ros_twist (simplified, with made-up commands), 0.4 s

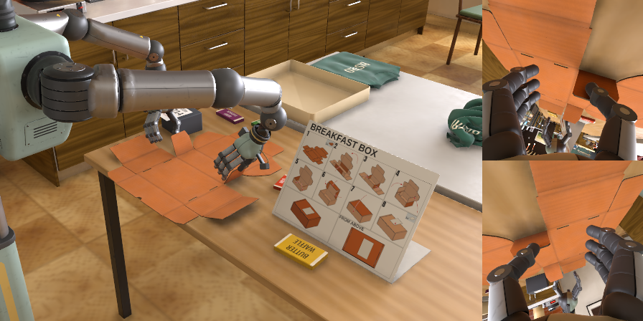R 598 -167 89, -25 48 -84, -96 0 29, 69, tips 0 -45 145, 23 42 146, 0 42 146, -23 42 146. L 596 164 75, -26 -48 -84, 96 -1 -29, 69, tips 0 45 145, 23 -43 147, 0 -43 147, -23 -43 146. Base. Camera -434 -1274 1011, 60 62 -51, 72 -70 0

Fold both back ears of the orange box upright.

right_twist: {linear: {x: 0.001, y: 0.100, z: 0.012}, angular: {x: -0.04, y: 0.00, z: -0.01}}
right_gripper: {position: 0.070}
right_thumb: {thumb_x: 0.000, thumb_y: 0.000, thumb_z: 0.000}
right_index: {index_x: 0.000, index_y: 0.000, index_z: 0.000}
right_middle: {middle_x: 0.000, middle_y: 0.000, middle_z: 0.000}
right_ring: {ring_x: 0.000, ring_y: 0.000, ring_z: 0.000}
left_twist: {linear: {x: 0.000, y: -0.057, z: 0.013}, angular: {x: 0.03, y: 0.00, z: 0.00}}
left_gripper: {position: 0.070}
left_thumb: {thumb_x: 0.000, thumb_y: 0.000, thumb_z: 0.000}
left_index: {index_x: 0.000, index_y: 0.000, index_z: 0.000}
left_middle: {middle_x: 0.000, middle_y: 0.000, middle_z: 0.000}
left_ring: {ring_x: 0.000, ring_y: 0.000, ring_z: 0.000}
cmd_vel: {linear: {x: 0.000, y: 0.000}, angular: {z: 0.000}}
